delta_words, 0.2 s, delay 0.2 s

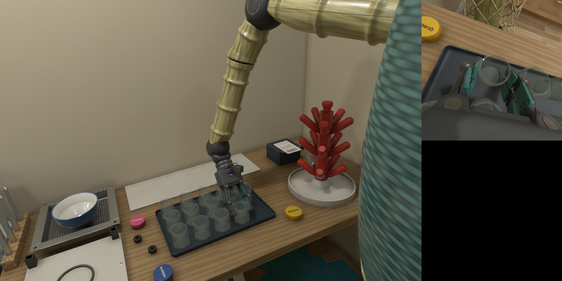R 43 623 767, 26 76 -59, -92 0 -40, 50. Camera 673, -4 42 91, 100 9 0

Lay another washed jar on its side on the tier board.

R up 34 tipaway 0 close 9
